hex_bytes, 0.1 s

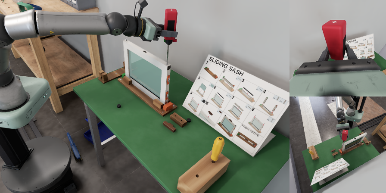R 99 345 818, 90 26 35, 36 0 -93, 51. Base. Camera 742, 0 63 77, 100 0 0

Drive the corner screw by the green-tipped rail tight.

83D7C87DC800800800A00800800800
